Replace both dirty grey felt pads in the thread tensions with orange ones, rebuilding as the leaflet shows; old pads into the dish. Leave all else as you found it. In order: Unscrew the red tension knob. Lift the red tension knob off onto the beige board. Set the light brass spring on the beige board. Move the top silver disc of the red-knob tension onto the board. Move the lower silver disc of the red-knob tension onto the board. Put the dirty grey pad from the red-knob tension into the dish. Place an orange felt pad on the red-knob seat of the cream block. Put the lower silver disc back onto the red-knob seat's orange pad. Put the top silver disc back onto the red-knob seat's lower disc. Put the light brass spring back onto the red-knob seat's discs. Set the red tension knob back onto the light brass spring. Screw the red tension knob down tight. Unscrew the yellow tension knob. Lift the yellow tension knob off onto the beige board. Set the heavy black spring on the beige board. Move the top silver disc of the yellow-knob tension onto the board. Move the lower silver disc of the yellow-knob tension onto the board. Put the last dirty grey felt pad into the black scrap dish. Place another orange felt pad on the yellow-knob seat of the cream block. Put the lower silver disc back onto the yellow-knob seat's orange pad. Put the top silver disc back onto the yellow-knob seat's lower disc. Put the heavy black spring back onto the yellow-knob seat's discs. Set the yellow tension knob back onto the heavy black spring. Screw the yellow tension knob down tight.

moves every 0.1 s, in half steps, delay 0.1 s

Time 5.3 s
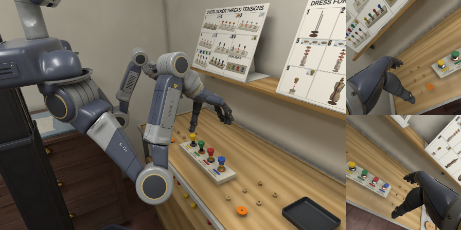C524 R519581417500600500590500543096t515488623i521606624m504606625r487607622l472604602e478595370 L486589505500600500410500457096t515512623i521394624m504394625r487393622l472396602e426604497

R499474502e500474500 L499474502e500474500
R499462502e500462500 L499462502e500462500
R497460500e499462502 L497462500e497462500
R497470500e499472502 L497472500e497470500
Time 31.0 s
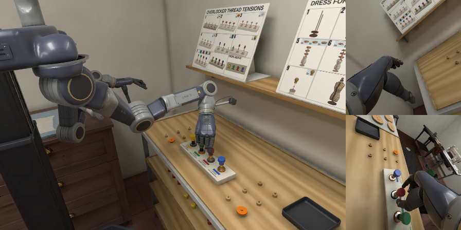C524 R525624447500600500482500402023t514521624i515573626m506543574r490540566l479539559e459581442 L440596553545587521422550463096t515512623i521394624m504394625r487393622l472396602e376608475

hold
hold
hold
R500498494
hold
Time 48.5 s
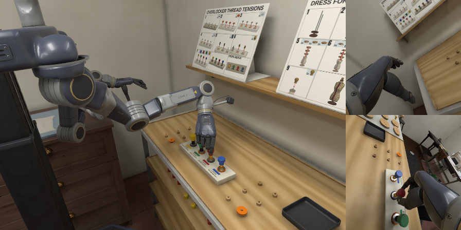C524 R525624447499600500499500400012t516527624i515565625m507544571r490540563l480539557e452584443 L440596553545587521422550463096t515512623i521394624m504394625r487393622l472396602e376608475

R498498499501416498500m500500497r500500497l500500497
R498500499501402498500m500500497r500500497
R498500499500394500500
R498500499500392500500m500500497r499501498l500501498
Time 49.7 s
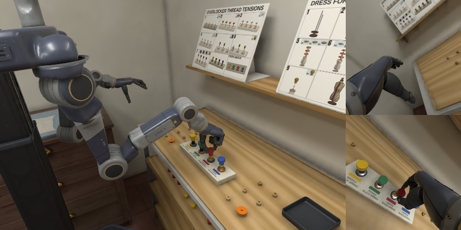C524 R525624447500600500582500558012t516528624i515566626m507545563r490541557l478541551e438606411 L440596553545587521422550463096t515512623i521394624m504394625r487393622l472396602e376608475

R497502497500392503500
R497500497499392502500
R497500497500392500500e591458517
R497500497502390501500
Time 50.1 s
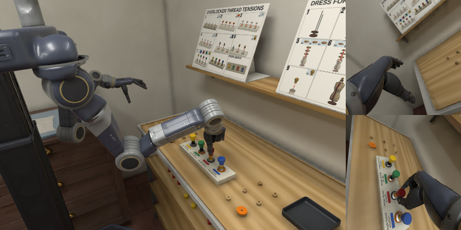C524 R525624447501600500503500600012t515528624i515565625m507545563r490543556l478542551e459598416 L440596553545587521422550463096t515512623i521394624m504394625r487393622l472396602e376608475

R497500497499400502500
R497500497500426500500
R498500499500448500500e541476483
R498500499500458500500e541482459
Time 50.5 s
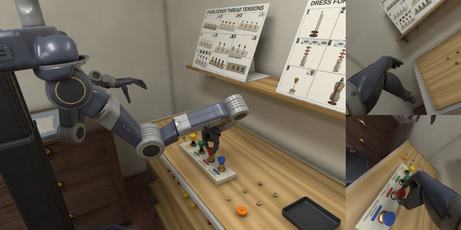C524 R525624447500600500441500581012t515528624i515565625m507545563r490543556l478542551e473590415 L440596553545587521422550463096t515512623i521394624m504394625r487393622l472396602e376608475

R497500497500460500500e542480449
R497500497500456500500e543474456
R498500499500448500500e548462462
R498500499500448500500e548456472
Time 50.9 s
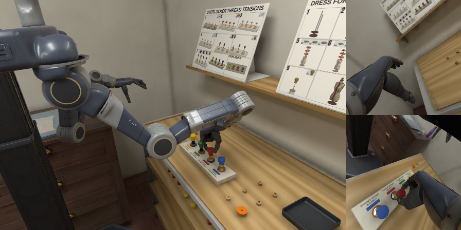C524 R525624447500600500417500555012t515527624i515565625m507545563r490543556l478542551e483584405 L440596553545587521422550463096t515512623i521394624m504394625r487393622l472396602e376608475

R500500497500470500500
hold
R498500499501500498500
R498500499501500498500
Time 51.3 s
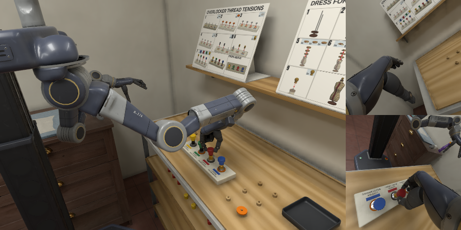C524 R525624447500600499408500538012t514528624i515565625m507545563r490543556l478542551e486581403 L440596553545587521422550463096t515512623i521394624m504394625r487393622l472396602e376608475

R498498499500500500500
hold
R498500499
Rt504516496
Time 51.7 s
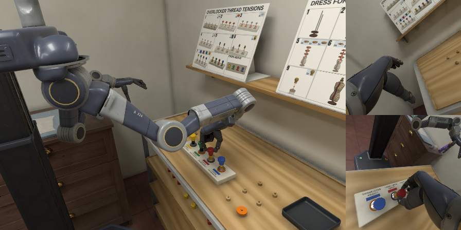C524 R525624446499600500407499538012t514528624i515565625m507545563r490543556l478542551e486581403 L440596553545587521422550463096t515512623i521394624m504394625r487393622l472396602e376608475

Rt503513497i502486496
R498500499501502498500t501505499i500495499
R498500499501504498500t500499500i500501500
R498500499501506498500t500498500i500502500
R500500500501512498500t500497500i500503500
R499498502498542499500t500496500i500504500
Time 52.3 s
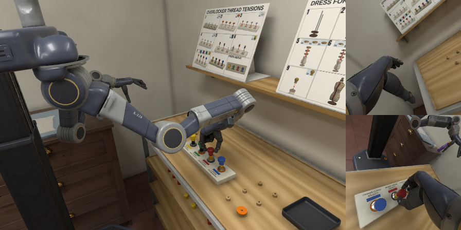C524 R525624446500600500410500543016t514525624i515568626m507545563r490543556l478542551e486582402 L440596553545587521422550463096t515512623i521394624m504394625r487393622l472396602e376608475

R499498502498578499500t501496500i501506500m500499505r500499502l500499501
R499500502501598498500i500504500m500499506r500498506l501498505
R497498500501602498500m500500506r500498504l500499504
R498498499500600500500m499500506r501497504l501499506
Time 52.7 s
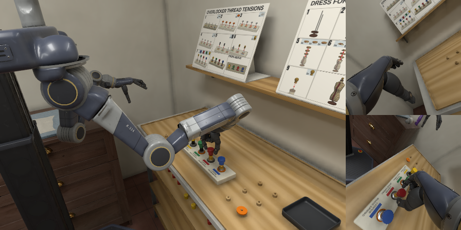C524 R525624446500600500448500585021t514522624i515573626m507544567r490541559l478540553e477591399 L440596553545587521422550463096t515512623i521394624m504394625r487393622l472396602e376608475

R498498499500600500500m499500506r501498504
R498500499500600500500l501499504
R497500500500598500500i500499500m500500502r500500502l500500502
R497498500500598500500r500500502
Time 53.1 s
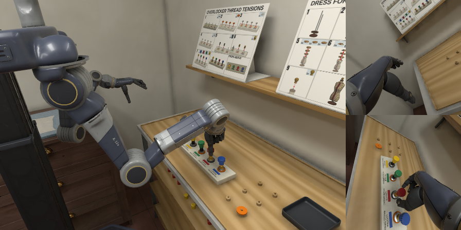C524 R525624446499600500531501595022t515522624i515573626m506543574r491539564l479539559e455605396 L440596553545587521422550463096t515512623i521394624m504394625r487393622l472396602e376608475

R499498502500600500500r499501501l500500501
R499500502500600500500
R497500500498600499500r500501501
R497500500498600499500
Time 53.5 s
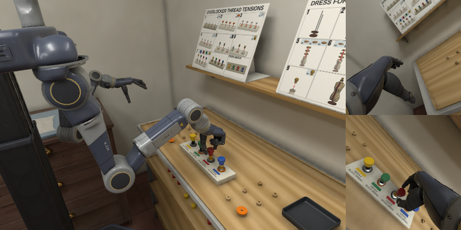C524 R525624446499600500589501546022t515522624i515573626m506543574r490540565l479539560e444608397 L440596553545587521422550463096t515512623i521394624m504394625r487393622l472396602e376608476

R499500502498600499500
R499500502498600499500
R499500502500600500500m500500501
R499500502499600502500
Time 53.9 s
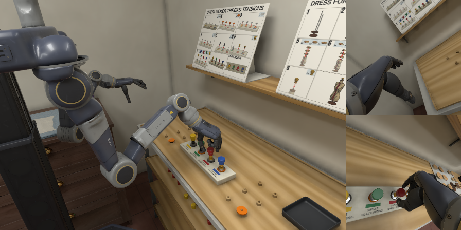C524 R525624446500600501596500472022t515522624i515573626m506543574r490540566l479539560e447606404 L440596553545587521422550463096t515512623i521394624m504394625r487393622l472396602e376608476

R499500502497600503500
R497498500499600502500
R498498499499600502500
R500496500499586502500e527454579
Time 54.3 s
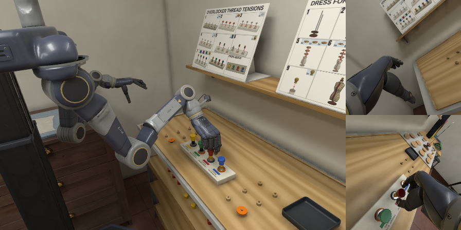C524 R525624446501600501549500413022t515522624i515573626m506543574r490540566l479539560e458599418 L440596553545587521422550463096t515512623i521394624m504394625r487393622l472396602e376608475

R500496500499566502500e499456587
R496500499499558502500e489454586
R496500499500556500500e497446577
R497500500500556500500e508440565
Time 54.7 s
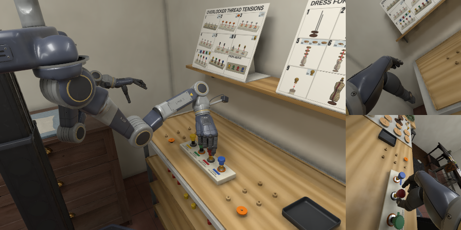C524 R525624446500600500508500400022t515522624i515573626m506543574r490540566l479539560e457591432 L440596553545587521422550463096t515512623i521394624m504394625r487393622l472396602e376608475

R497500500500546500500e515448547
R498500499500522500500
R498498496500506500500
R498498496
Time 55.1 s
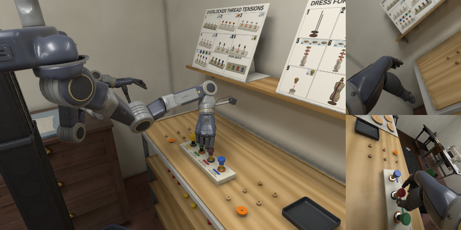C524 R525624447500600500481500402022t515522624i515573626m506543574r490540566l479539560e459582442 L440596553545587521422550463096t515512623i521394624m504394625r487393622l472396602e376608475

hold
R498500499500498500500t500504501i500494500
R498500499500496500500e496498505
R498498499500496500500t500504500i500493500e493496508
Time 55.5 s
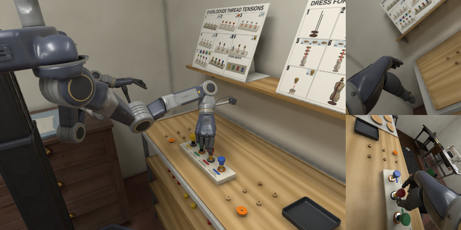C524 R525624447500600500482500402017t515524625i515569626m506543574r490540566l479539560e458581443 L440596553545587521422550463096t515512623i521394624m504394625r487393622l472396602e376608475

R498498499500496500500t500506500i500493500e493496508
R500498497500496500500t500506500i500493500e493496508
R500498497500496500500t500503499i500496499e493496508
R498500499500494500500t501509497i502490496m500500498r500500499l500500498e493496505
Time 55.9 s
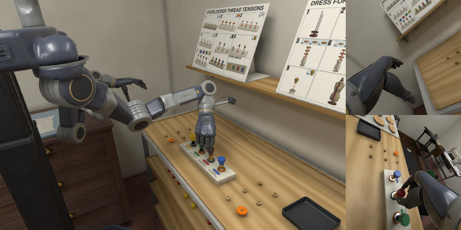C524 R525624447500600500485500401013t515526625i515565627m506543574r490540566l479539560e457581444 L440596553545587521422550463096t515512623i521394624m504394625r487393622l472396602e376608476

R498500499t502516495i503484494m500500497r500500497l501500497e493496505
R498498499500490500500t502518495i503482494e492502503
R498498499500480500500m500500497r500500497l501501497e486512498
R500498497501464498500t501517495m500500497r500500497
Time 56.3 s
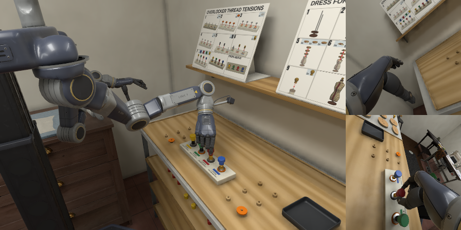C524 R524624447500600500492500400012t515527624i515565625m506543572r491540563l479539557e455581445 L440596553545587521422550463096t515512623i521394624m504394625r487393622l472396602e376608475

R500498497501442498500m500500497l500500498
R498498499500424500500m500500497r500500497l500500498
R498498499500410500500
R498498499500402500500m500500497r499500497l500501498
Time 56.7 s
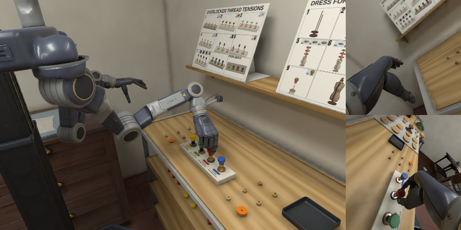C524 R525624446500600500548500412012t516528624i515565625m506544568r491540560l479540554e443593436 L440596553545587521422550463096t515512623i521394624m504394625r487393622l472396602e376608476

R498498499500402500500
R498498499500402500500t500516495m500500497r500501498l500501498
R498500499500400500500
R498500499500400500500
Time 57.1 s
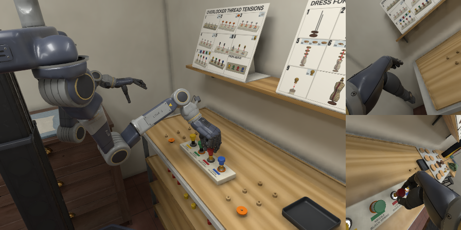C524 R525624446500600500592500461012t515528624i515565625m506544565r490541557l478541552e437602424 L440596553545587521422550463096t515512623i521394624m504394625r487393622l472396602e376608476

R498500499500402500500i503482494m500501498r499501499l500501499
R497500497502402501500
R496500499502402501500
R497500497502402501500r500502499
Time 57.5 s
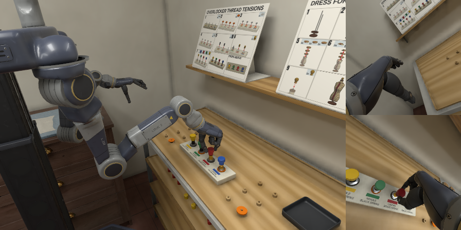C524 R525624447500600500594500535012t515528624i515565625m506545563r490542556l478542551e436607412 L440596553545587521422550463096t515512623i521394624m504394625r487393622l472396602e376608476

R497500497502400501500
R497500497502400501500
R497500497502400501500
R497500497499400502500e581466522
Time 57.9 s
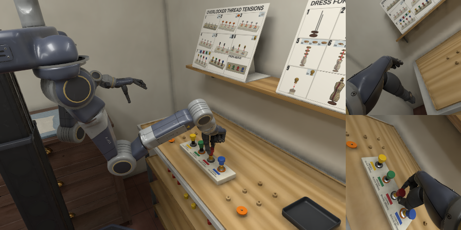C524 R525624447500600500535500594012t514528624i515565625m506545563r490543556l478542551e449603414 L440596553545587521422550463096t515512623i521394624m504394625r487393622l472396602e376608476

R497500497499400502500
R497500497500402500500
R498500496500402500500
R500500497500412500500
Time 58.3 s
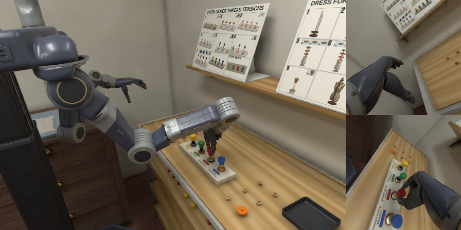C524 R525624447501600500460500592012t513528624i515565625m506545563r490543556l478542551e467594416 L440596553545587521422550463096t515512623i521394624m504394625r487393622l472396602e376608475

R498498499500436500500e554470478
R498498499500454500500e545480457
R498496496500470500500e534486458
R498492496e521492473
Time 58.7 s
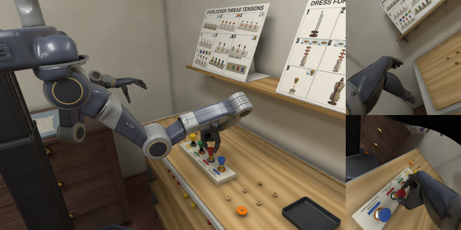C524 R525624447500600500429500571012t513528624i515565625m506545563r490543556l478542551e475590411 L440596553545587521422550463096t515512623i521394624m504394625r487393622l472396602e376608475

R498492499e509498487
Rt504516496
hold
hold
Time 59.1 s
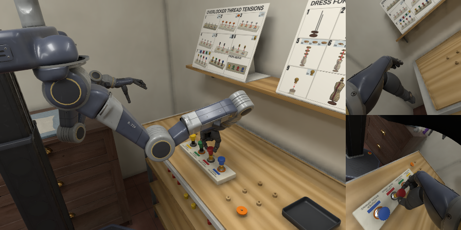C524 R525623446500600500428500569012t514528624i515565625m506545563r490543556l478542551e478589407 L440596553545587521422550463096t515512623i521394624m504394625r487393622l472396602e376608475

R498498499500500500500
R498494499
R498490499e508496491
R500482500e511494481
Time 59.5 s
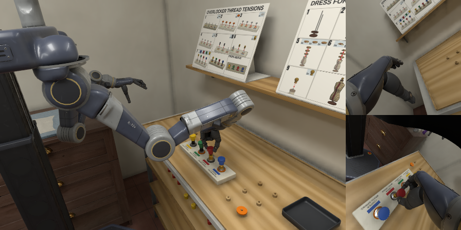C524 R525622447500600500428500569012t514528624i515565625m506545563r490543556l478542551e478589407 L440596553545587521422550463096t515512623i521394624m504394625r487393622l472396602e376608475

R500476494500502500500e514492475
R502472476500510500500e510498458
R504470453500520500500e504504443
R506476431502528501500e495510435
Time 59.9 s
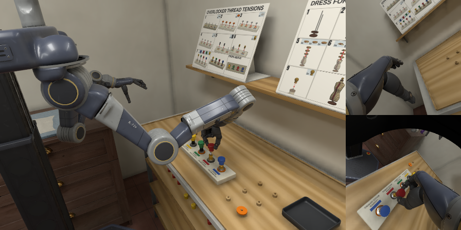C524 R525616441500600499434501575012t515527624i515565625m506545563r490543556l478542551e480589397 L440596553545587521422550463096t515512623i521394624m504394625r487393622l472396602e376608475

R509482416502534501500e488512434
R510492408500534500500e481514442
R512500410500534500500e478514449
R511520414500534500500e472514447
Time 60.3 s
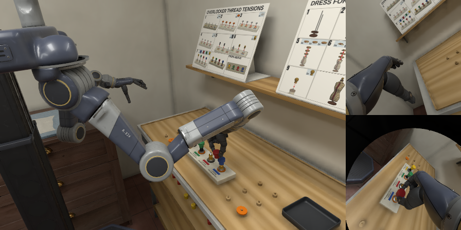C524 R528614422500600500455500589012t515527624i515565625m506545563r490543556l478542551e476592384 L440596553545587521422550463096t515512623i521394624m504394625r487393622l472396602e376608475

R510536418500534500500e467516453
R508544423500534500500
R507546427500534500500
R506538441498534499500
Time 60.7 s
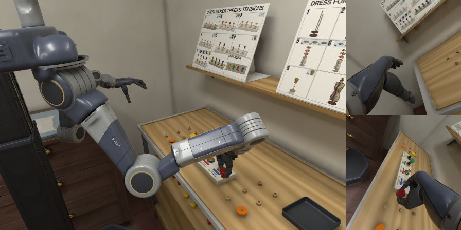C524 R530624404500600501480499598012t515527624i515565625m506545563r490543556l478542551e468596376 L440596553545587521422550463096t515512623i521394624m504394625r487393622l472396602e376608475

R503526460498532499500
R501514477500522500500
R499508492500510500500
R500502497
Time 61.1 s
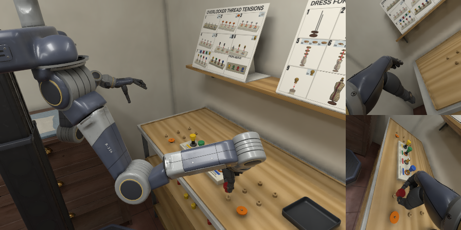C524 R531628398500600501497499600012t515527624i515565625m506545563r490543556l478542551e464599376 L440596553545587521422550463096t515512623i521394624m504394625r487393622l472396602e376608475

hold
R498498499498500499500
R497498500
hold
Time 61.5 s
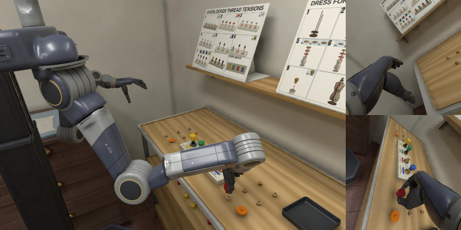C524 R531628398500600500498500600012t515527624i515565625m506545563r490543556l478542551e464599376 L440596553545587521422550463096t515512623i521394624m504394625r487393622l472396602e376608475

hold
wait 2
R497498503
hold
hold
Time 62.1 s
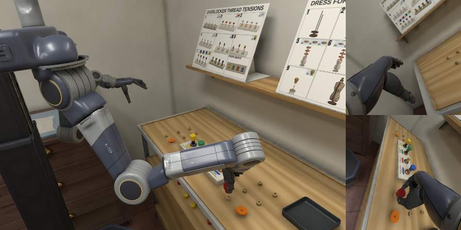C524 R531628399500600500498500600012t515527624i515565625m506545563r490543556l478542551e464599376 L440596553545587521422550463096t515512623i521394624m504394625r487393622l472396602e376608475

hold
R499516502
R499530502
R499528502
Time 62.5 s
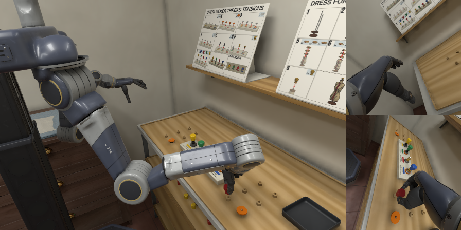C524 R531631399500600500498500600012t515527624i515565625m506545563r490543556l478542551e463599376 L440596553545587521422550463096t515512623i521394624m504394625r487393622l472396602e376608475

R499520502
R497512500
R498508499
hold
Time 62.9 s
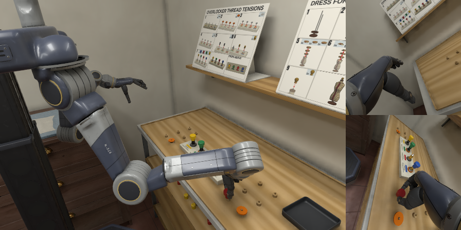C524 R531635399500600500498500600012t515527624i515565625m506545563r490543556l478542551e462600377 L440596553545587521422550463096t515512623i521394624m504394625r487393622l472396602e376608475

hold
hold
Rt500509498i501491498
Rt499500500i500499500
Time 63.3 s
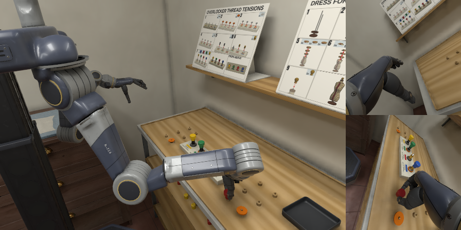C524 R531635399500600500498500600012t515527624i515565625m506545563r490543556l478542551e462600377 L440596553545587521422550463096t515512623i521394624m504394625r487393622l472396602e376608475

Rt500498500i500501500
Rt500497500i500503500
Rt500497500i500504500
Rt500495500i500506500m500499503r500499502l500499501
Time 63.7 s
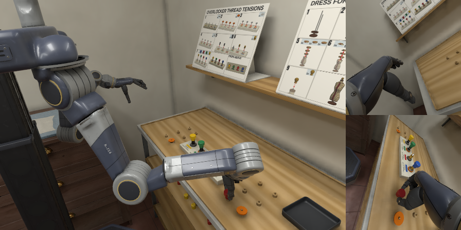C524 R531635399500600500498500600017t514524624i515568626m506545563r490543556l478542551e462600377 L440596553545587521422550463096t515512623i521394624m504394625r487393622l472396602e376608475

Rt501496500m500499506r500496503l501498505
Rm500500507r500499505l500499503
Rm500500506r500499503l501499506
R497494500m500500506r500501505l500499504
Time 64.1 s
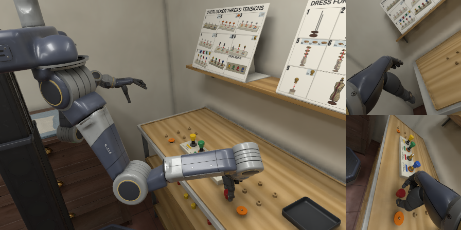C524 R531635399500600500498500600023t515521624i515573626m506544570r490541560l478540555e462600377 L440596553545587521422550463096t515512623i521394624m504394625r487393622l472396602e376608475

R497486500m500500502
R497476500m500500502r500501503l500499502
R500468500m500500502r500500502
R498462511500504500500l501500501
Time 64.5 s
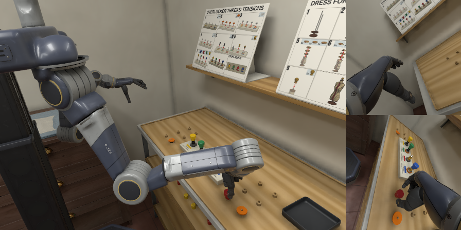C524 R531631399500600500498500600023t515520624i515573626m507544573r490541564l478539559e463599376 L440596553545587521422550463096t515512623i521394624m504394625r487393622l472396602e376608475

R494460532502514501500
R490460552502524501500r500499501
R488456566500532500500
R487458576500534500500
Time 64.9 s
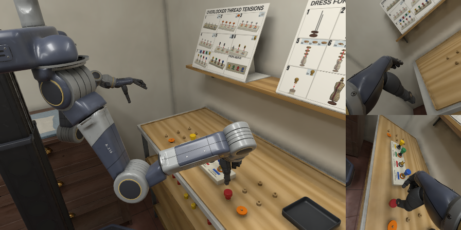C524 R530623407500600500511500599023t515520624i515573626m507543574r490541565l479539559e462600379 L440596553545587521422550463096t515512623i521394624m504394625r487393622l472396602e376608475

R486466580500534500500
R485480585500534500500
R485492588500534500500
R487502589500534500500
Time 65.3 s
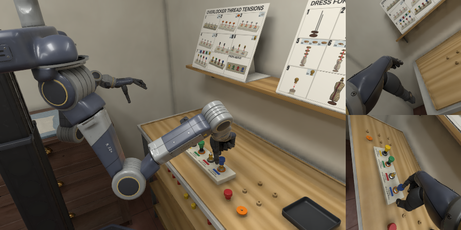C524 R527617428500600500540500592023t515520624i515573626m507543574r490540566l479539559e457604386 L440596553545587521422550463096t515512623i521394624m504394625r487393622l472396602e376608475

R487510586500534500500
R487514573501534498500
R491516553501534498500
R494514532501526498500
